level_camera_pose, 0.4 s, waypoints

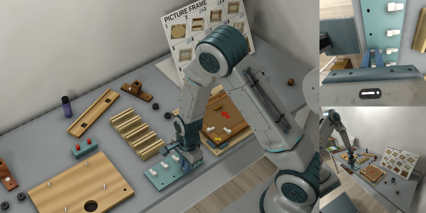R 86 1197 841, 0 100 0, -60 0 80, 12. Base. Camera 1224, 0 73 68, 100 0 0
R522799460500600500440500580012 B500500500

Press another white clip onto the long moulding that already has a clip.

R522794461500600500440500580000
